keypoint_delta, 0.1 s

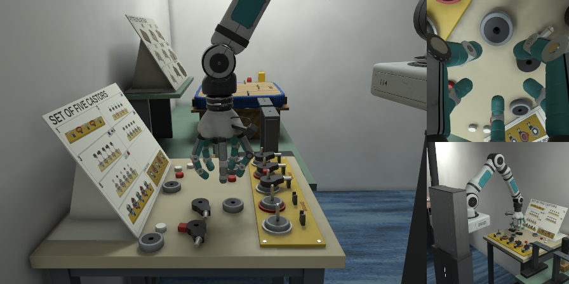R 9 312 740, 0 100 1, -96 0 27, 66, tips 0 -41 146, 39 -12 146, 24 33 146, -25 34 147, -39 -13 147. Base. Camera 399, -1 31 95, 100 4 0

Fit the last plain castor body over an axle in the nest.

R468506486494500476505500523t500500500i500500500m500500500r500500500l499500500 B500500500
